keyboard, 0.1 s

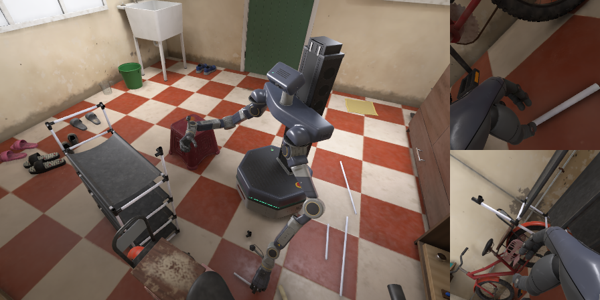R -186 866 981, 57 -8 -82, -82 5 -58, 34, tips 15 22 125, 24 71 126, 7 71 125, -10 40 66, -22 39 59. L 181 1329 404, -1 100 -2, 54 3 84, 28, tips 15 -25 125, 24 -68 126, 7 -68 125, -10 -40 66, -22 -39 60. Base. Camera 1392, 1 67 74, 100 -1 0

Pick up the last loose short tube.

R> x1 L> a1 f11
